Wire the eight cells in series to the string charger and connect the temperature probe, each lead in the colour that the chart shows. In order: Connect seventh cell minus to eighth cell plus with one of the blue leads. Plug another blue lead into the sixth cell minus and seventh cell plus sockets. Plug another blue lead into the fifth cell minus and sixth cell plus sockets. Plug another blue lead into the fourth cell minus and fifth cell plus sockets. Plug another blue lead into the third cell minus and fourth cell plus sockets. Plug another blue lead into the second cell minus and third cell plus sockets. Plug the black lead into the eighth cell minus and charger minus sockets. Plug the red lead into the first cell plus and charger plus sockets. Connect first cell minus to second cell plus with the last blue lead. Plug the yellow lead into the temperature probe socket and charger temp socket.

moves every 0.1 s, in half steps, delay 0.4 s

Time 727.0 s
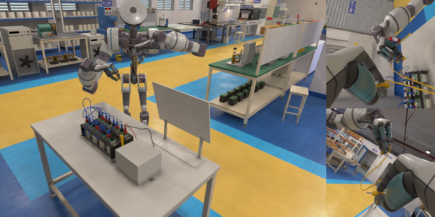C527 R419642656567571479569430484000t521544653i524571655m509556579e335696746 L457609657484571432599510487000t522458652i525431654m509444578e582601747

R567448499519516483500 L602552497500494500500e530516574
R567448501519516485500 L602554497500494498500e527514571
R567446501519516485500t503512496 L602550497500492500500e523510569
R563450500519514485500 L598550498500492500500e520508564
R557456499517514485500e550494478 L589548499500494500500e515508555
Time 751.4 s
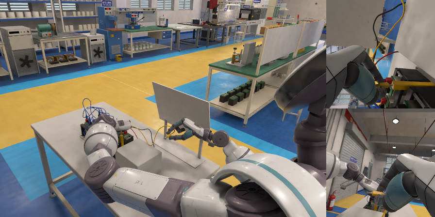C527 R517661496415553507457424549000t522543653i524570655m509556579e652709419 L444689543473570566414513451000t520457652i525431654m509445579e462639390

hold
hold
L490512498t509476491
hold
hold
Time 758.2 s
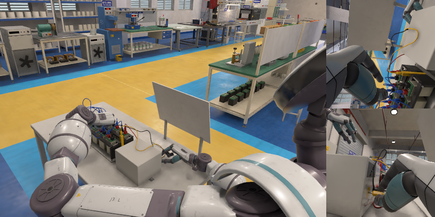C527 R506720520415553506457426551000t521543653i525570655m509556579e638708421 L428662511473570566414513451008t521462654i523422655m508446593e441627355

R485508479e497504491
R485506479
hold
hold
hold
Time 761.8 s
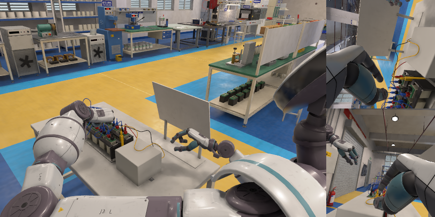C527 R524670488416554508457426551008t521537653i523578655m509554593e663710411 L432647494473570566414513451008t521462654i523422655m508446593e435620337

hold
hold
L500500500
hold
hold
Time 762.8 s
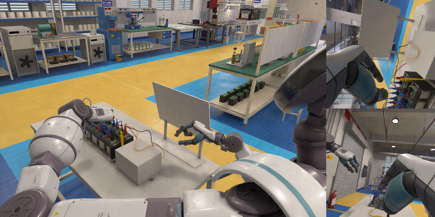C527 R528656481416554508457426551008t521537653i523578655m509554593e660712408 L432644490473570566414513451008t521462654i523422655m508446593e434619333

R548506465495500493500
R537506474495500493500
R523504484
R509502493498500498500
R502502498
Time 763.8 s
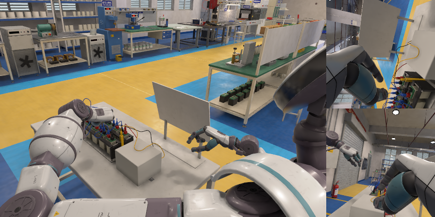C527 R543658470421561506452432555008t521537653i523578655m509554593e672712399 L432644490473570566414513451008t521462654i523422655m508446593e434619333

hold
hold
hold
hold
hold
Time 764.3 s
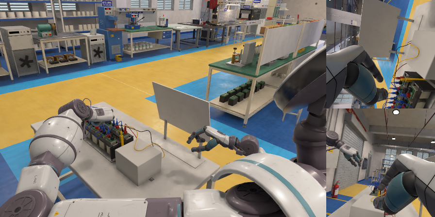C527 R543658470421561506452432555008t521537653i523578655m509554593e672712399 L432644490473570566414513451008t521462654i523422655m508446593e434619333

hold
hold
hold
hold
hold
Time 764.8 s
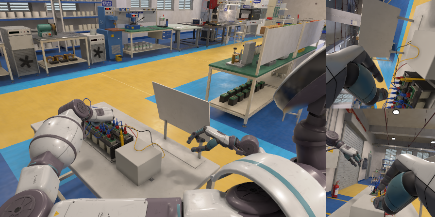C527 R542658470421561506452432555008t521537653i523578655m509554593e672712399 L432644490473570566414513451008t521462654i523422655m508446593e434619333

done
